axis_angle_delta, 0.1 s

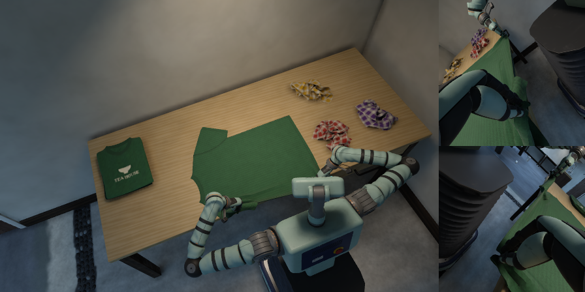R 313 -221 835, -14 0 -99, 0 100 0, 0, tips 12 29 105, 18 41 105, 7 42 106. L 323 254 910, -9 0 -100, -18 98 1, 0, tips 12 -30 106, 18 -43 106, 2 -43 106. Base. Camera -166 392 2394, 50 -11 -86, -36 -93 -9

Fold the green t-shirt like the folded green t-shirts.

right position: 0.2 0.0 0.2; rotation: -0.27 0.70 -0.66 0.7; gripper: 0.0; thumb: 0.5 3.3 -1.7; index: -0.2 -2.0 -1.1; middle: -0.3 -1.1 -0.6
left position: 0.2 -0.1 0.2; rotation: 0.90 0.28 -0.33 0.1; gripper: 0.0; thumb: 0.5 -3.5 -1.8; index: -0.3 2.2 -1.2; middle: 0.2 1.3 -0.7
